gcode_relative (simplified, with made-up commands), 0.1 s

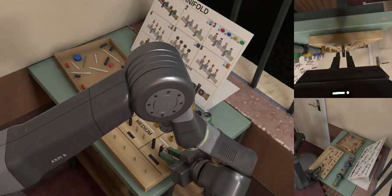R 470 -279 63, 34 83 -45, -92 38 0, 19. Base. Camera -67 -443 855, 63 29 -72, 47 -88 7

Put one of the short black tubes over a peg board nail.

G91 G1 X3.8 Y-0.7 Z14.0 A-2.9 B0.8 C0.4 S18.8
